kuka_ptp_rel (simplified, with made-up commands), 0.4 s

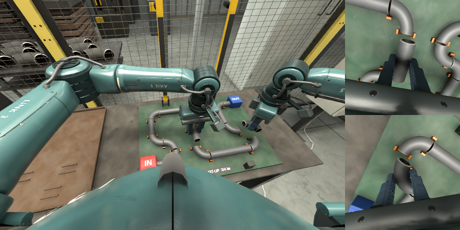R joints 97 67 -105 115 -91 82 -8, 400 -302 80, -1 -1 -100, -82 57 0, 28. L joints 86 2 -91 93 -94 88 102, 373 -78 79, 0 -1 -100, -18 98 -1, 26. Torso joints 335. Base. Head 0 49. Camera 107 2 469, 66 0 -75, 0 -100 0

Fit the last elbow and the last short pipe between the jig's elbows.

R: PTP_REL {A1 -4.98, A2 -1.41, A3 -1.67, A4 -1.79, A5 -3.82, A6 -5.31, A7 -0.23}
R: GRIP(1.1)
L: PTP_REL {A1 -3.70, A2 0.34, A3 -3.48, A4 -1.04, A5 -3.84, A6 -3.63, A7 -0.77}
L: GRIP(1.0)
SET_base({forward 0.0, left -0.4, turn_left -0.10})
